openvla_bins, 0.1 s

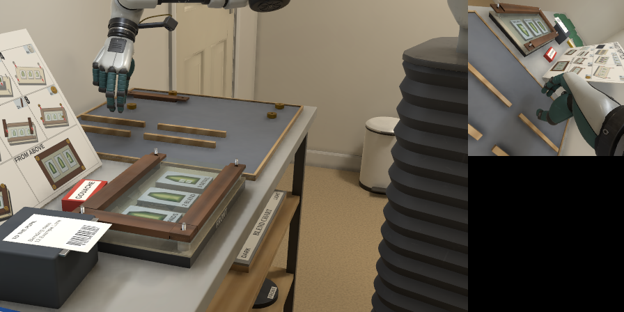R -250 -117 1239, -11 93 36, -6 36 -93, 38, tips 15 21 124, 24 73 125, 6 74 126, -10 40 66, -21 39 60. Base. Camera 434, 3 -94 -35

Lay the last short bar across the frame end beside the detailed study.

128 128 128 128 128 128 101 128 128 128 128 128 128 128 128 128 128 128 128 128 128 128 116 119 124
